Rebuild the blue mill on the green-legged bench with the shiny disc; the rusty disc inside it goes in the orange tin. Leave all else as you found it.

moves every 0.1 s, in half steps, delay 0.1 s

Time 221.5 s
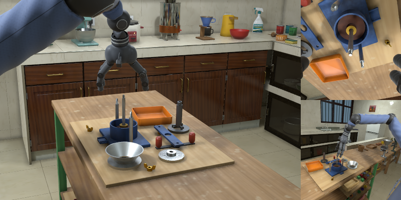C517 R475598594503594534400500509141t500417677i515581678m485581679e465506456

R496540498
R498564500
R498584500i500496500m500497500e524538508
R498594500t500501500i500496500m500497500
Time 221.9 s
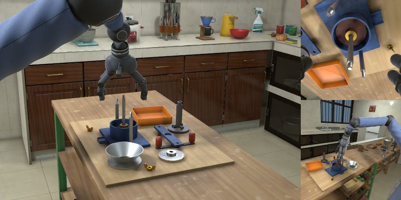C517 R475612594503594533400500509130t500423677i515576678m485576679e469513457

R496594502t500502500i500496500m500497500
R496594500t500503500i500496500m500497500e527550512
R496584500t500503500i500496500m500497500
R496558500t500503500i500496500m500497500
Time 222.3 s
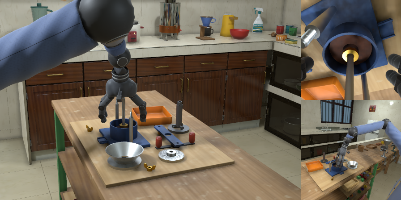C517 R475633594503594533400500509123t500426677i515571678m485573679e475523460

R496536500t500503500i500495500m500496500
R496516500498500500500i500495500
Rt500503500i500495500m500496500
Ri500495500m500496500
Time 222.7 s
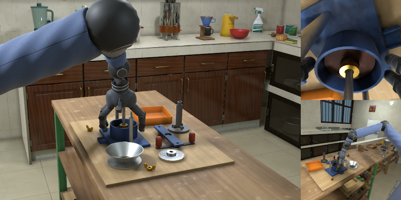C517 R475638594502594533400499509115t500429677i515565678m485569679e477525461

Rt500503500i500495500
Rt500503500i500495500m500496500
Rt500504500i500495500m500496500
R498498502t500504500i500495500m500496500
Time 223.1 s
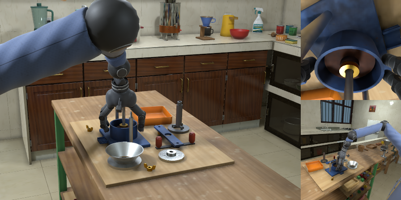C517 R475638594502594533400500509107t500433677i515560678m485565678e476525461

Rt500504500i500495500m500496500
Rt500504500i500495500m500496500
Rt500499500i500501500m500496500
Rm500496500
R498496500m500496500
R498488500m500501500
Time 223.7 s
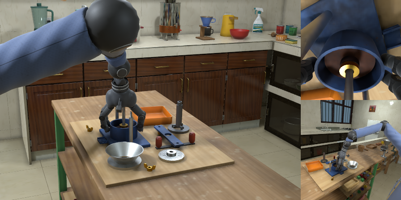C517 R475638594502594533400500509102t500434677i515559678m485559678e477525461

R498476502t500507500i500496500m500497500
R498454502t500512500i500492500m500494500
R496432502t500516500i500489500m500490500e483470487
R496408502t500513500e475456484
